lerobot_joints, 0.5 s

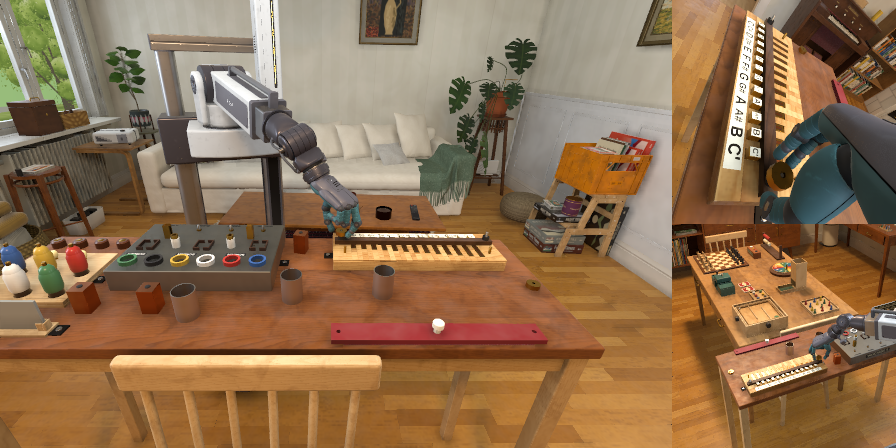R joints -15 80 30 22 -49 -40, 622 213 67, -1 -2 -100, 72 70 -2, 34, tips 15 23 122, 24 72 123, 6 72 123, -8 31 78, -18 32 70. Torso joints 706. Base. Camera 1284 -46 426, -84 31 -44, 34 94 2
{"j1.pos": -14.8, "j2.pos": 79.9, "j3.pos": 30.3, "j4.pos": 21.7, "j5.pos": -48.6, "j6.pos": -39.6, "grip.pos": 37, "thumb_x.pos": 15.4, "thumb_y.pos": 22.9, "thumb_z.pos": 122.0, "index_x.pos": 23.7, "index_y.pos": 72.3, "index_z.pos": 122.9, "middle_x.pos": 5.8, "middle_y.pos": 71.9, "middle_z.pos": 122.5, "ring_x.pos": -8.4, "ring_y.pos": 31.3, "ring_z.pos": 78.1, "little_x.pos": -17.8, "little_y.pos": 32.4, "little_z.pos": 69.5, "t1.pos": 705.7, "forward.pos": 0.0, "left.pos": 0.0, "turn_left.pos": 0.0}

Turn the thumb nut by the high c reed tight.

{"j1.pos": -10.6, "j2.pos": 81.9, "j3.pos": 143.0, "j4.pos": 35.9, "j5.pos": -88.2, "j6.pos": -102.8, "grip.pos": 37, "thumb_x.pos": 15.3, "thumb_y.pos": 23.0, "thumb_z.pos": 122.0, "index_x.pos": 24.0, "index_y.pos": 72.9, "index_z.pos": 123.0, "middle_x.pos": 5.8, "middle_y.pos": 72.3, "middle_z.pos": 122.5, "ring_x.pos": -8.4, "ring_y.pos": 31.3, "ring_z.pos": 77.8, "little_x.pos": -17.6, "little_y.pos": 32.2, "little_z.pos": 70.3, "t1.pos": 705.7, "forward.pos": -0.2, "left.pos": -0.1, "turn_left.pos": 0.0}
